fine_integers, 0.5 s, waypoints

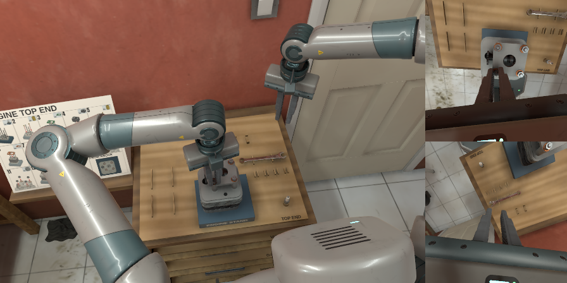R 584 -102 285, 0 0 -100, 52 85 0, 22. L 435 127 231, 0 0 -100, 21 -98 0, 12. Base. Camera -5 151 1017, 59 -4 -81, -12 -99 -4
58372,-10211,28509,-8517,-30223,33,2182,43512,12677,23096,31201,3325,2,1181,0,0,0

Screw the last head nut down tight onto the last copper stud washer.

58383,-10229,28488,-8515,-30218,25,2182,43550,12655,23122,30779,-6095,-42,0,0,-9,1
